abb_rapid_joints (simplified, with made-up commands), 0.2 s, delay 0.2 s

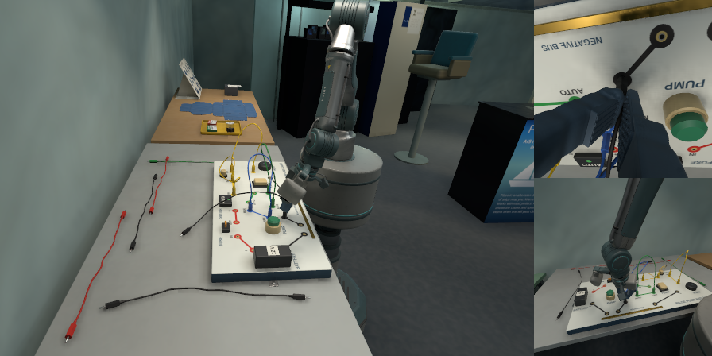R joints -83 29 126 -42 30 126, 162 416 75, 34 -2 -94, 9 100 1, 2. Torso joints 192. Base. Camera 56 1347 629, 17 -88 -44, -97 -22 7
MoveAbsJ [-83.4,29.0,126.4,-42.0,30.1,126.5], v10, fine, tool0;
g_MoveTo 2.0;
Set_torso [192.0];
Set_base [0.0,0.0,0.0];

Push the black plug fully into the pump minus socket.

MoveAbsJ [-83.6,29.1,126.7,-42.1,30.4,126.6], v20, fine, tool0;
g_MoveTo 19.3;
Set_base [0.1,-0.2,0.0];
